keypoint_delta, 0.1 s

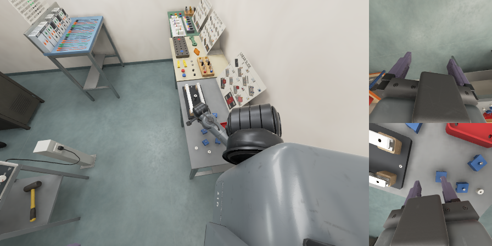R 125 743 421, 19 97 16, 62 0 -78, 53. L -469 705 -243, 0 100 0, 22 0 98, 94. Base. Head -77 60. Camera 1674, 0 87 50, 100 0 0

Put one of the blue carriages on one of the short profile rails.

R505503489514498501500498492 L500500500 B500500500 E500500
